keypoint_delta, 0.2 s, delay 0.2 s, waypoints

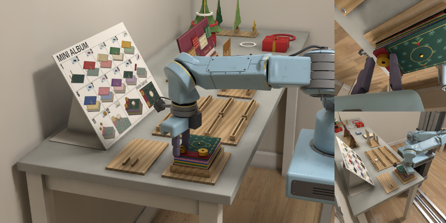R 31 616 1283, -1 100 -1, 57 1 82, 31. Camera 683, -1 38 93, 100 2 0

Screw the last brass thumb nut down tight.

R499496500498500495506500507
